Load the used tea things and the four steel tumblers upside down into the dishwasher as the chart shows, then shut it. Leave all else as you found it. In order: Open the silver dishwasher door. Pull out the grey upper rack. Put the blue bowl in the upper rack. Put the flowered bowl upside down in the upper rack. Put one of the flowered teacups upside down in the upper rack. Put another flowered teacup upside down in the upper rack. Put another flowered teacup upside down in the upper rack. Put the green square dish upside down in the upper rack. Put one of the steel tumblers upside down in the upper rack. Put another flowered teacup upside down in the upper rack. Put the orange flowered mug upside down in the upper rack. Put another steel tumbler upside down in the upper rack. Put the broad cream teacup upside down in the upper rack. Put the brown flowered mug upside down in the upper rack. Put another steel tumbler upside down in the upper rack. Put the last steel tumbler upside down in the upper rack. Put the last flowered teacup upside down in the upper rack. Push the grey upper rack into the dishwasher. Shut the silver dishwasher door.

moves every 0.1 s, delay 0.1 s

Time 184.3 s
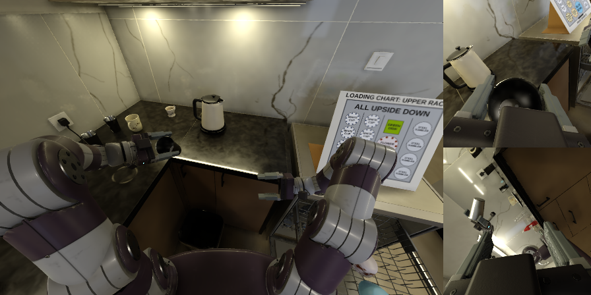C543 R538637334402517507512589456084e580565307 L456594354577527557540549423071e443540274 E500543

R469475505488496513500 L563519463510524489500
R471475503487496512500 L559520459509523487500
R475477501488497511500 L550521460507520486500
R478480499490498510500 L541519463506517487500
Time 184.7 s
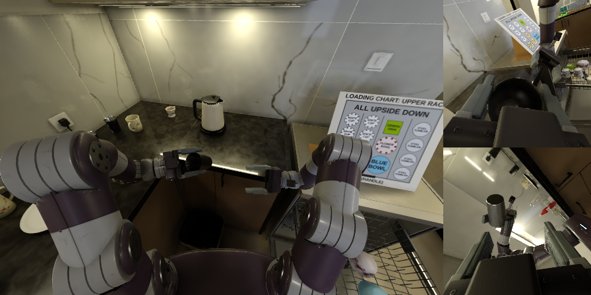C543 R524626337400498500498580439084e572566311 L487604338596506526518557420071e444545286 E500543

R486487498494499506500 L524511476504511492500
L508503490
L501500497
hold
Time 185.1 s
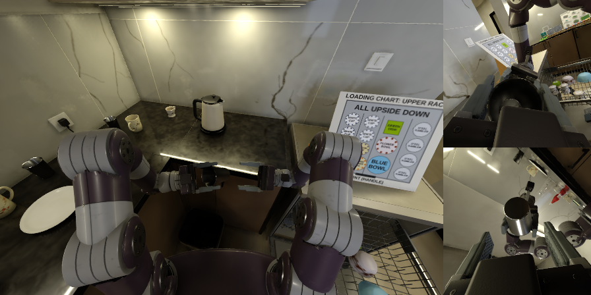C543 R518621336401489498493573432084e567565312 L499610328599493510512560421071e446551296 E500543

hold
hold
hold
L501499498
hold
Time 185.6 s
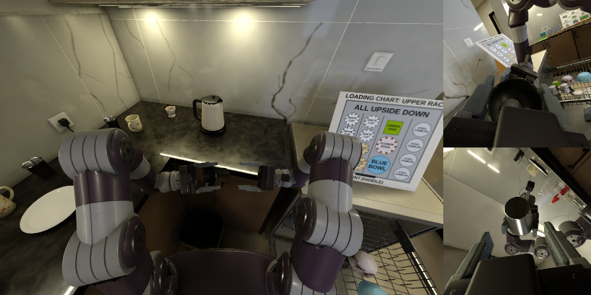C543 R518621336401489498493573432084e568565312 L499610328599493510512560421071e446551296 E500543

hold
hold
R486504501499499501500
R471508504
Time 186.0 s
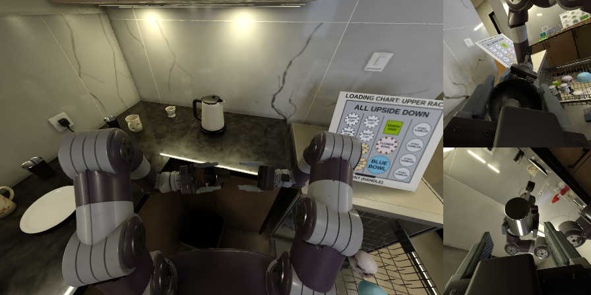C543 R518621336401489498493573432084e567565312 L499610328599493510512560421071e446551296 E500543

R464505503 L499499499
R465498500499500500500
R470496498
R478496498
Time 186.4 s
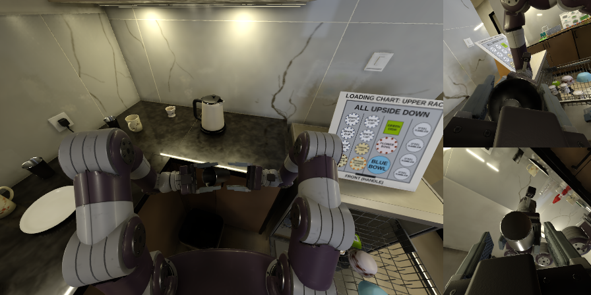C543 R506623338401487497493572431084e559566315 L499610328599493510512560421071e446551296 E500543

R489498498
hold
hold
R500499499500500500460
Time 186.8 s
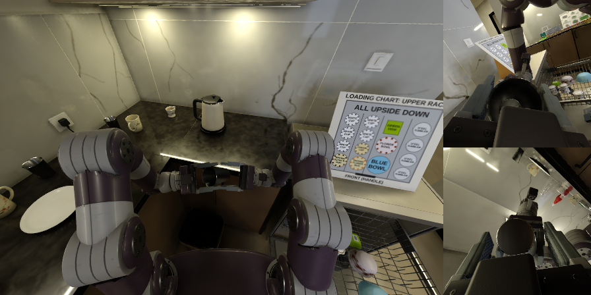C543 R499622337401487497493572431084e555565315 L499610328599493510512560421071e446551296 E500543

R500499499500500500460
R500499499500500500460
R500500499500500500490
R500500499500500500490
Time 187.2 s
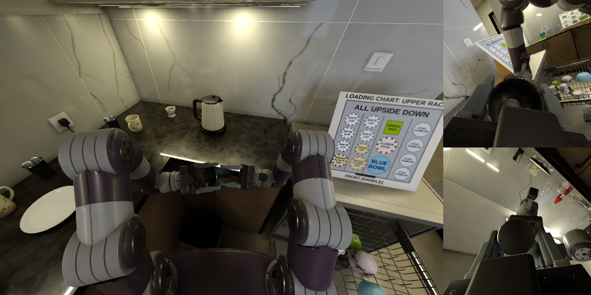C543 R499622337401487497493571430057e555565315 L499610328599493510512560421071e446551296 E500543

R500499499500500500490
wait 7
R500500498
hold
hold
hold
L500499500501500500523
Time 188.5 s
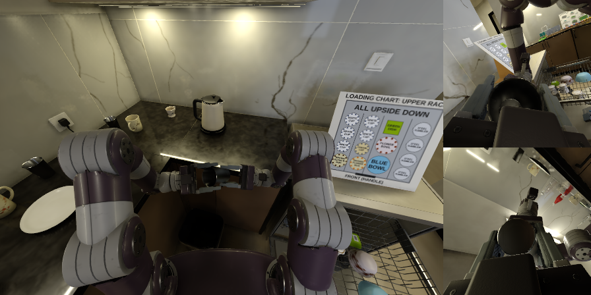C543 R499622337401487498492571430057e555566315 L499610328599493510512560421071e446551296 E500543

hold
hold
L500499499500499499500
R512501501502501498500 L489500498
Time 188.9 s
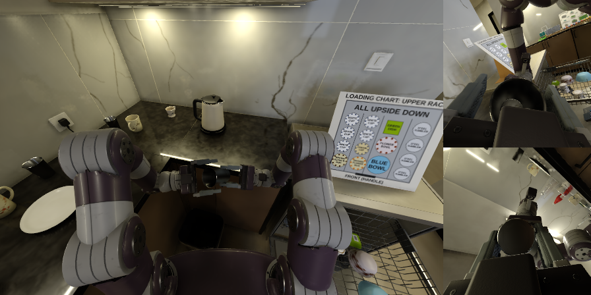C543 R499622337401487497493571430057e555566315 L499610328599493510512560421094e446551296 E500543

R531507505504503496500 L470501497500499500500
R546516508508506490500 L456502506498494501500
R551525510512510483500 L452503521494486502500
R554529506513512478500 L452503532491480502500
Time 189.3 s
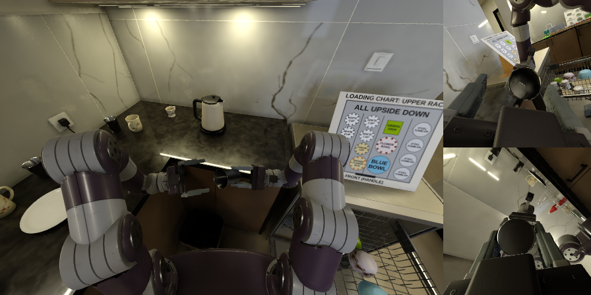C543 R513627340400497503496577437057e563566314 L485611330598494517517558421094e439551295 E500543

R559531499511512476500 L450503535490476502500
R562530492509510476500 L447503534489474502500
R563528486507508477500 L443502531489474501500
R562526482505507478500 L440502526489474500500
